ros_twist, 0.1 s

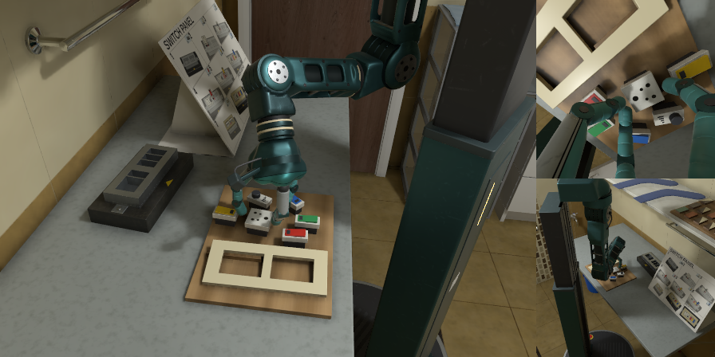R 108 267 51, 0 0 -100, 82 -57 0, 36, tips 0 -9 152, 52 30 152, -8 5 153. Base. Camera -264 747 572, 51 -63 -59, -77 -64 2

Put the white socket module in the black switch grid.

twist: {linear: {x: 0.002, y: -0.001, z: -0.017}, angular: {x: 0.00, y: 0.00, z: 0.00}}
gripper: {position: 0.035}
thumb: {thumb_x: 0.000, thumb_y: 0.000, thumb_z: 0.000}
index: {index_x: 0.000, index_y: 0.000, index_z: 0.000}
middle: {middle_x: 0.000, middle_y: 0.000, middle_z: 0.000}
cmd_vel: {linear: {x: 0.000, y: 0.000}, angular: {z: 0.00}}
